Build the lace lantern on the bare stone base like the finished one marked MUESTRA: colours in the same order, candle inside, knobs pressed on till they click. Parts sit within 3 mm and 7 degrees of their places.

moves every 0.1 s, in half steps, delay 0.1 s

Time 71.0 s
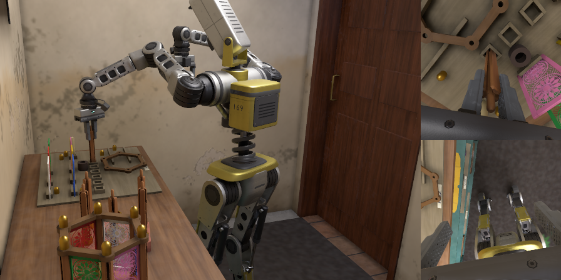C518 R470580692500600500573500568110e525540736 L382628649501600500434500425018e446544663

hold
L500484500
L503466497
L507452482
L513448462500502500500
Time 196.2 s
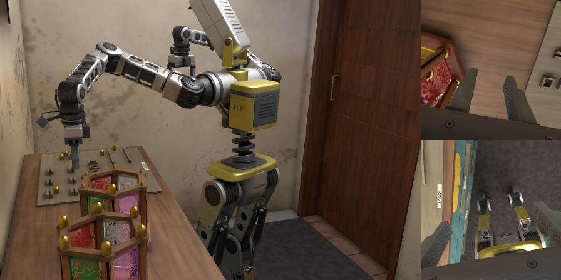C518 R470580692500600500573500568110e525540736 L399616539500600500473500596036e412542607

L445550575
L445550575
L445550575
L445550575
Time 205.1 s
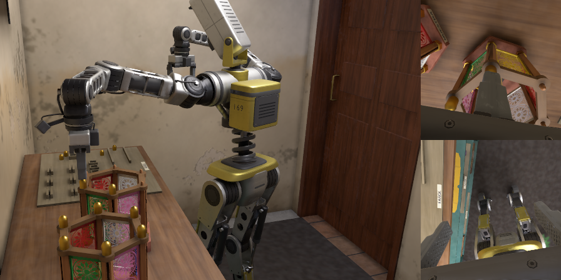C518 R471580693500600500573500569110e525540736 L420604490500600498473502596000e421551562

L499546496
L499548496
hold
hold
hold
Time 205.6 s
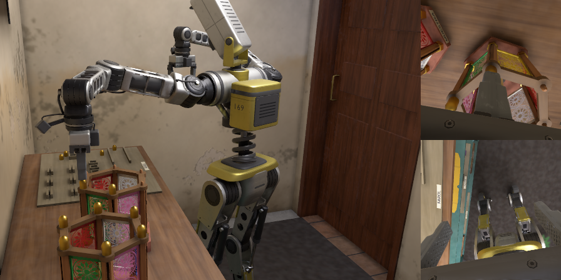C518 R471580693500600500573500568110e525540736 L420604490500600497474503596000e421551562

L500538497
L500526500
L500516500
L500506500
L500504500e499510496
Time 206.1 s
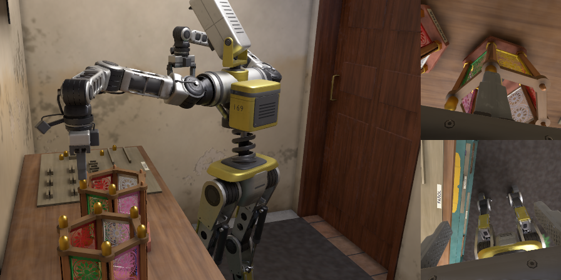C518 R470580692500600500573500568110e525540736 L420604490500600499473501596000e421551562

Le499508496
hold
hold
hold
L499486504
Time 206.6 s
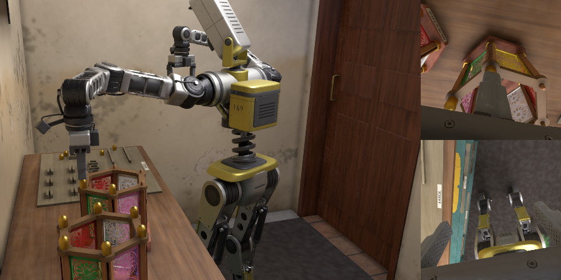C518 R470579692500600500573500568110e525540736 L420604490500600500473500596000e421552562

L498470513
L494472537
L489484555
L491494542e489466538
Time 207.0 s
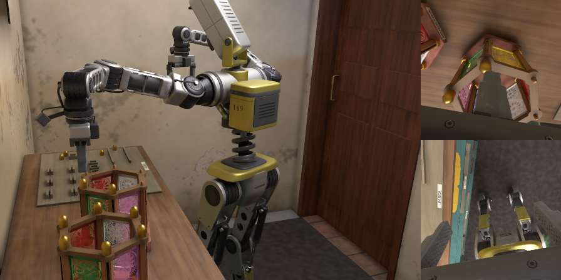C518 R470579692500600500573500568110e525540736 L419599495500600500473500596000e418547569

Le505466514
L500502500e514466497
Le517466495
Le518466496
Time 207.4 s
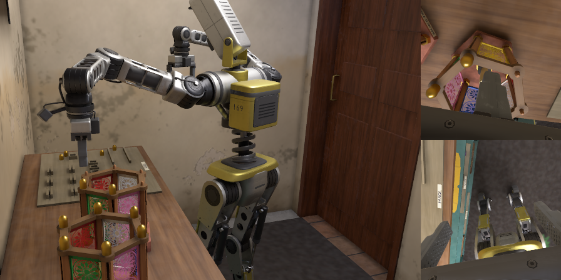C518 R470579692500600500573500569110e525540736 L418599499500600500473500596000e420540571

L499500501e519468493
L498502507500500500536e517468500
L491508542e502466534
L483518583
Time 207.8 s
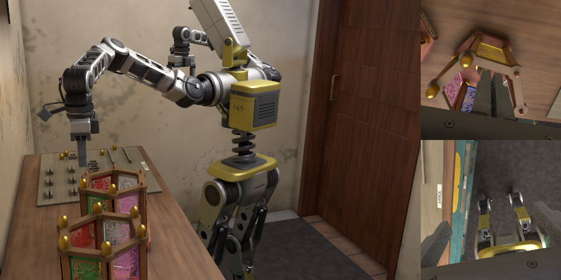C518 R470579692500600500573500568110e525540736 L417599503500600500473500596036e423532574

L481522602
L481522604
L481522602
L481524602
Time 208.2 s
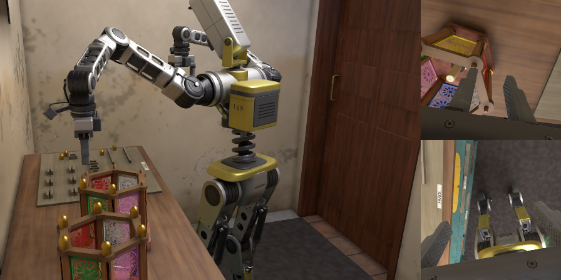C518 R470580692500600500573500568110e525540736 L414604523500600499473501596036e420527594

L481524602
L481524599
L481524599
L481524602501500499500
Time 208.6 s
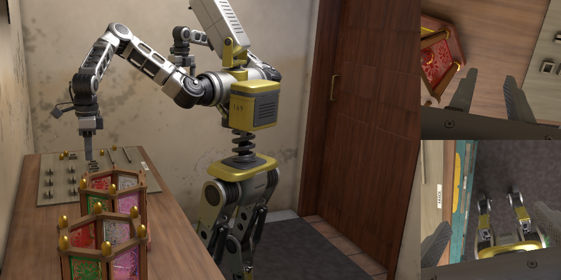C518 R470580692500600500573500568110e525540736 L409610548500600499473500596036e421525612

L481524602
L481524599
L481524599
L480524600
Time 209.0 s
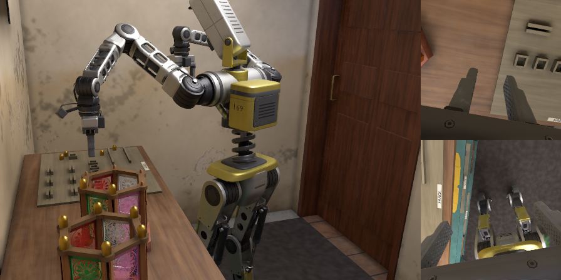C518 R470580692500600500573500568110e525540736 L405615570500600500473500596036e426527630

L480526600
L483526600
L483524600
L480524600
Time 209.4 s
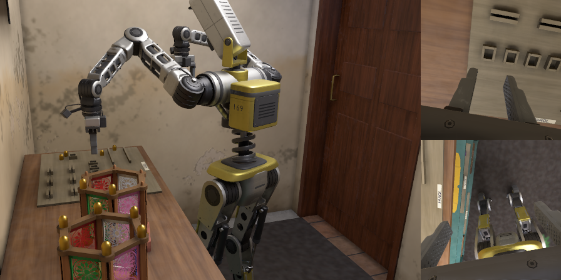C518 R470580692500600500573500568110e525540736 L400621593500600500473501596036e434531646

L480524600
L480524600
L480524600
L480524600
